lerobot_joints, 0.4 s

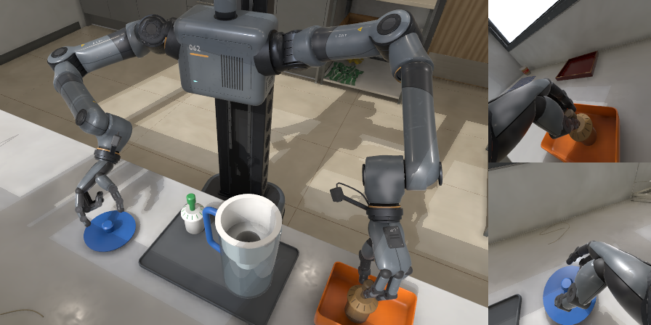R joints 43 67 -48 117 -149 61 -52, 596 -127 65, 45 56 -69, 72 -69 -10, 44, tips 17 5 123, 27 87 125, 6 44 74, -13 40 66. L joints -54 128 26 78 -71 22 -140, 606 513 121, 20 -8 -98, -83 -54 -12, 13, tips 17 -30 123, 25 -59 125, 6 -59 124, -14 -43 56. Torso joints 544. Camera 1010 396 765, -69 -24 -68, -33 94 0
{"right_j1.pos": 43.5, "right_j2.pos": 66.8, "right_j3.pos": -48.2, "right_j4.pos": 116.7, "right_j5.pos": -149.3, "right_j6.pos": 61.3, "right_j7.pos": -51.8, "right_grip.pos": 46, "right_thumb_x.pos": 16.8, "right_thumb_y.pos": 4.9, "right_thumb_z.pos": 123.4, "right_index_x.pos": 27.2, "right_index_y.pos": 87.3, "right_index_z.pos": 125.0, "right_middle_x.pos": 5.6, "right_middle_y.pos": 43.7, "right_middle_z.pos": 74.4, "right_ring_x.pos": -13.1, "right_ring_y.pos": 40.3, "right_ring_z.pos": 66.2, "left_j1.pos": -54.3, "left_j2.pos": 127.5, "left_j3.pos": 25.6, "left_j4.pos": 78.1, "left_j5.pos": -70.8, "left_j6.pos": 22.2, "left_j7.pos": -140.3, "left_grip.pos": 13, "left_thumb_x.pos": 17.1, "left_thumb_y.pos": -30.1, "left_thumb_z.pos": 123.4, "left_index_x.pos": 24.6, "left_index_y.pos": -59.1, "left_index_z.pos": 124.6, "left_middle_x.pos": 5.6, "left_middle_y.pos": -59.2, "left_middle_z.pos": 124.2, "left_ring_x.pos": -13.6, "left_ring_y.pos": -43.2, "left_ring_z.pos": 56.2, "t1.pos": 544.3}

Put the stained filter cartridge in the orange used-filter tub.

{"right_j1.pos": 43.4, "right_j2.pos": 66.9, "right_j3.pos": -48.2, "right_j4.pos": 116.8, "right_j5.pos": -149.3, "right_j6.pos": 61.3, "right_j7.pos": -51.8, "right_grip.pos": 27, "right_thumb_x.pos": 16.8, "right_thumb_y.pos": 15.2, "right_thumb_z.pos": 123.4, "right_index_x.pos": 26.6, "right_index_y.pos": 77.0, "right_index_z.pos": 124.5, "right_middle_x.pos": 5.6, "right_middle_y.pos": 43.7, "right_middle_z.pos": 73.5, "right_ring_x.pos": -13.2, "right_ring_y.pos": 40.3, "right_ring_z.pos": 65.2, "left_j1.pos": -52.1, "left_j2.pos": 126.6, "left_j3.pos": 25.4, "left_j4.pos": 78.5, "left_j5.pos": -71.5, "left_j6.pos": 24.2, "left_j7.pos": -140.6, "left_grip.pos": 19, "left_thumb_x.pos": 17.1, "left_thumb_y.pos": -26.9, "left_thumb_z.pos": 123.7, "left_index_x.pos": 24.7, "left_index_y.pos": -62.4, "left_index_z.pos": 124.9, "left_middle_x.pos": 5.6, "left_middle_y.pos": -62.4, "left_middle_z.pos": 124.7, "left_ring_x.pos": -13.5, "left_ring_y.pos": -43.3, "left_ring_z.pos": 56.2, "t1.pos": 544.3}
